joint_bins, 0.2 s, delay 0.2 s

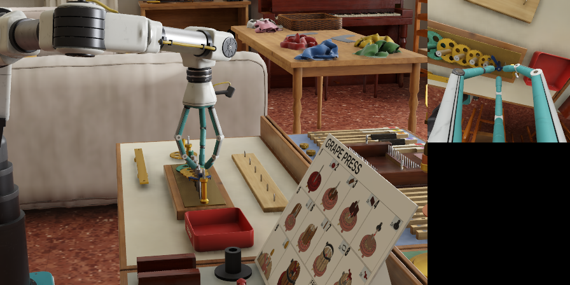R joints 122 68 -123 101 -83 79 -39, 506 -356 117, 0 0 -100, -38 -93 0, 23, tips 0 -18 200, 15 9 199, -15 9 200. Torso joints 256. Camera 84 -1965 616, 26 93 -26, 96 -28 -2

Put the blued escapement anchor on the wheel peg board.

125 128 127 127 127 125 128 33 128 128 128 128 128 128 128 128 128 128
